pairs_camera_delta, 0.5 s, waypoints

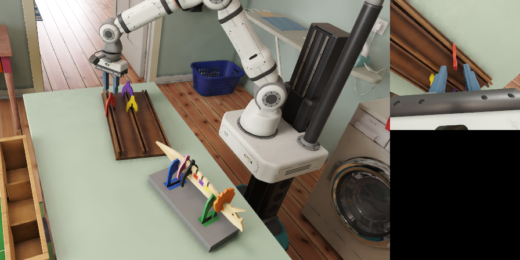R -316 -157 1234, -16 80 58, -91 -35 24, 30. Camera 770, 16 -80 -58

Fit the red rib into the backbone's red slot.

position x=-4 y=+15 z=+12
